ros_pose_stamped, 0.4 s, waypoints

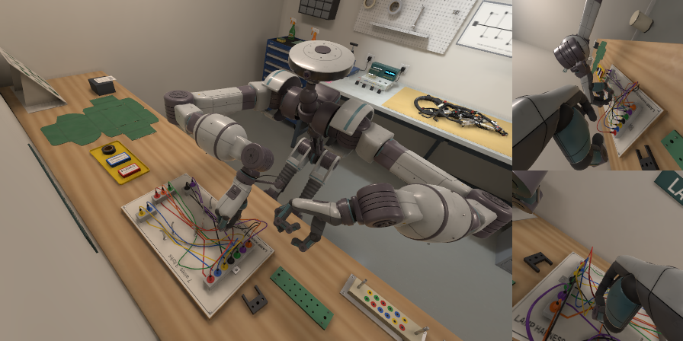R 688 113 112, 4 -1 -100, 100 0 4, 0, tips 24 51 134, 28 65 136, 9 56 78. L 660 301 226, 60 -10 -79, 1 99 -12, 16, tips 24 -32 133, 25 -84 135, 8 -54 93. Base. Camera 1007 428 777, -59 -45 -67, -67 73 11
right_pose: {position: {x: 0.6878, y: 0.1127, z: 0.1118}, orientation: {x: 0.709, y: 0.705, z: 0.010, w: 0.017}}
right_gripper: {position: 0.0000}
right_thumb: {thumb_x: 0.0238, thumb_y: 0.0510, thumb_z: 0.1339}
right_index: {index_x: 0.0277, index_y: 0.0651, index_z: 0.1358}
right_middle: {middle_x: 0.0090, middle_y: 0.0556, middle_z: 0.0784}
left_pose: {position: {x: 0.6601, y: 0.3008, z: 0.2261}, orientation: {x: -0.016, y: 0.947, z: -0.060, w: 0.315}}
left_gripper: {position: 0.0164}
left_thumb: {thumb_x: 0.0240, thumb_y: -0.0324, thumb_z: 0.1332}
left_index: {index_x: 0.0254, index_y: -0.0841, index_z: 0.1352}
left_middle: {middle_x: 0.0082, middle_y: -0.0543, middle_z: 0.0933}
base: {forward: 0.0000, left: 0.0000, turn_left: 0.000}

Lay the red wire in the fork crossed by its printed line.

right_pose: {position: {x: 0.6836, y: 0.0895, z: 0.0756}, orientation: {x: 0.709, y: 0.705, z: 0.011, w: 0.017}}
right_thumb: {thumb_x: 0.0278, thumb_y: 0.0732, thumb_z: 0.1192}
right_index: {index_x: 0.0326, index_y: 0.0442, index_z: 0.1210}
right_middle: {middle_x: 0.0090, middle_y: 0.0554, middle_z: 0.0790}
left_pose: {position: {x: 0.6600, y: 0.3008, z: 0.2261}, orientation: {x: -0.016, y: 0.947, z: -0.060, w: 0.315}}
left_gripper: {position: 0.0167}
left_thumb: {thumb_x: 0.0242, thumb_y: -0.0317, thumb_z: 0.1337}
left_index: {index_x: 0.0252, index_y: -0.0845, index_z: 0.1351}
left_middle: {middle_x: 0.0089, middle_y: -0.0546, middle_z: 0.0936}
base: {forward: 0.0000, left: -0.0001, turn_left: 0.000}
